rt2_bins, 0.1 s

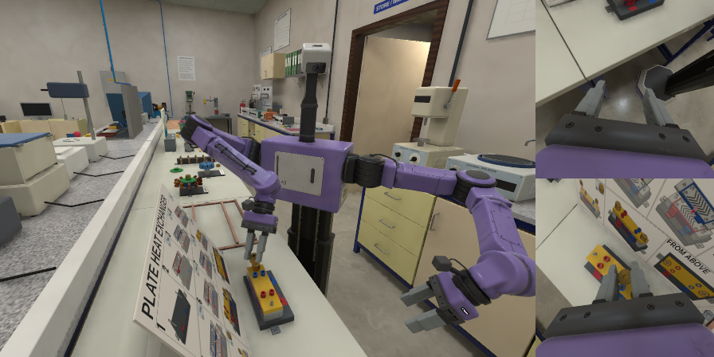R 470 17 1070, 55 10 -83, 18 -98 -1, 24. L 413 415 1032, 11 -66 -74, -99 -15 -1, 67. Base. Camera 957 326 1505, -83 -45 -33, -49 87 2

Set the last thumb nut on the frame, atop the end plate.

0 132 142 123 129 122 134 203 128 128 128 128 128 128 73 128 128 128
